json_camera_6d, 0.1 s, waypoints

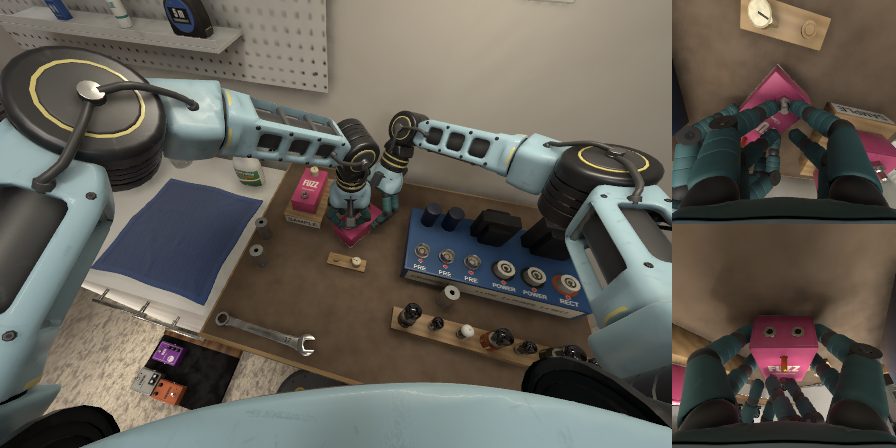R 82 -28 647, -33 76 56, 70 59 -40, 54, tips 19 -35 131, 19 35 131, -19 35 131, -19 -36 131. L 29 -16 603, 0 49 87, -100 -3 2, 11, tips 19 14 131, 19 -13 131, -19 -14 131, -19 13 131. Base. Camera 550, 0 -56 -83
{"right": {"position": [0.082, -0.028, 0.647], "rotation": [0.635, -0.259, 0.728, 0.700, 0.591, -0.401], "gripper": 0.054, "thumb": [0.019, -0.035, 0.131], "index": [0.019, 0.035, 0.131], "middle": [-0.019, 0.035, 0.131], "ring": [-0.019, -0.036, 0.131]}, "left": {"position": [0.029, -0.016, 0.603], "rotation": [-0.037, 0.869, -0.493, -0.999, -0.031, 0.020], "gripper": 0.011, "thumb": [0.019, 0.014, 0.131], "index": [0.019, -0.013, 0.131], "middle": [-0.019, -0.014, 0.131], "ring": [-0.019, 0.013, 0.131]}, "base": [0.000, 0.000, 0.000]}

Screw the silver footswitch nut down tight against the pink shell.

{"right": {"position": [0.082, -0.028, 0.647], "rotation": [0.637, -0.261, 0.725, 0.700, 0.589, -0.403], "gripper": 0.039, "thumb": [0.019, -0.021, 0.128], "index": [0.019, 0.011, 0.125], "middle": [-0.019, 0.011, 0.125], "ring": [-0.019, -0.013, 0.127]}, "left": {"position": [0.040, -0.011, 0.604], "rotation": [-0.581, 0.715, -0.390, -0.813, -0.481, 0.329], "gripper": 0.010, "thumb": [0.019, 0.013, 0.131], "index": [0.019, -0.014, 0.132], "middle": [-0.019, -0.013, 0.131], "ring": [-0.019, 0.013, 0.131]}, "base": [0.000, 0.000, 0.000]}
